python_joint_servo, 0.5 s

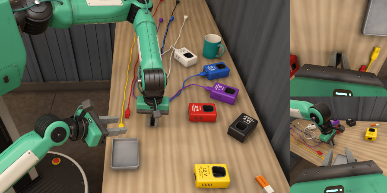R joints 59 12 -79 108 -138 42 23, 477 233 151, 22 86 -45, 97 -26 -1, 40. L joints 50 73 -67 115 -107 80 -9, 466 403 12, 0 0 -100, -78 -63 0, 15. Torso joints 653. Camera 928 -131 795, -50 54 -68, 73 68 0
right.servo_j([1.036, 0.203, -1.374, 1.890, -2.407, 0.737, 0.399])
right.gripper.move(0.040)
left.servo_j([0.866, 1.273, -1.176, 2.012, -1.875, 1.399, -0.166])
left.gripper.move(0.015)
torso.move(0.653)

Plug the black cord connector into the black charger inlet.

right.servo_j([1.036, 0.204, -1.374, 1.891, -2.408, 0.738, 0.399])
left.servo_j([0.893, 1.288, -1.153, 2.036, -1.841, 1.440, -0.163])
left.gripper.move(0.000)
